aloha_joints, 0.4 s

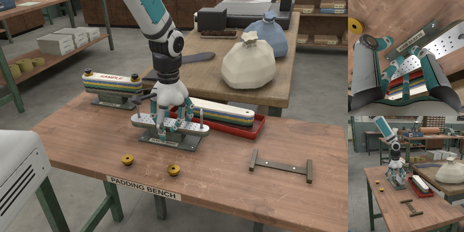R joints 25 46 101 4 33 -15, 546 -220 869, 1 3 -100, 97 -23 1, 101, tips 0 -55 147, 23 -8 152, 34 50 149, -34 48 149, -9 -7 148. Torso joints 753. Base. Camera -136 -369 1333, 83 17 -53, 16 -99 -6
[0.443, 0.796, 1.770, 0.064, 0.575, -0.260, 0.64, 0.000, -0.055, 0.147, 0.023, -0.008, 0.152, 0.034, 0.050, 0.149, -0.034, 0.048, 0.149, -0.009, -0.007, 0.148, 0.753, 0.000, 0.000, 0.000]

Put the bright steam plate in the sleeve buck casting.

[0.444, 0.794, 1.772, 0.069, 0.574, -0.265, 0.74, 0.000, -0.055, 0.147, 0.028, -0.009, 0.152, 0.043, 0.060, 0.148, -0.042, 0.058, 0.148, -0.014, -0.006, 0.149, 0.753, 0.000, 0.000, 0.000]
